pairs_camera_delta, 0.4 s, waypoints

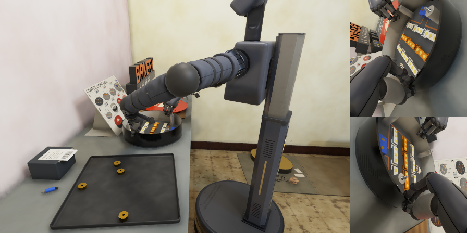R -41 -18 1218, -31 77 55, -65 26 -72, 0, tips 15 40 124, 24 52 125, 6 54 125, -10 43 56, -22 42 51. L -199 82 966, -35 81 48, -34 36 -87, 0, tips 15 -38 124, 24 -50 125, 6 -54 125, -10 -43 56, -22 -42 51. Base. Camera 504, 0 -93 -37

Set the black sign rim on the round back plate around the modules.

R: position x=+0 y=+0 z=+0 rotation rx=+0.2 ry=+0.7 rz=+0.1 grip=+6 thumb thumb_x=+0 thumb_y=-4 thumb_z=+0 index index_x=+0 index_y=+5 index_z=+0 middle middle_x=-1 middle_y=+4 middle_z=+0 ring ring_x=+0 ring_y=+0 ring_z=+0 little little_x=+0 little_y=+0 little_z=+0 | L: position x=+1 y=+1 z=+0 rotation rx=-0.1 ry=+0.4 rz=+0.2 grip=+5 thumb thumb_x=+0 thumb_y=+4 thumb_z=+0 index index_x=+0 index_y=-4 index_z=+0 middle middle_x=+0 middle_y=-4 middle_z=+0 ring ring_x=+0 ring_y=+0 ring_z=+0 little little_x=+1 little_y=+1 little_z=+1 | base forward=+0 left=+0 turn_left=+0.0
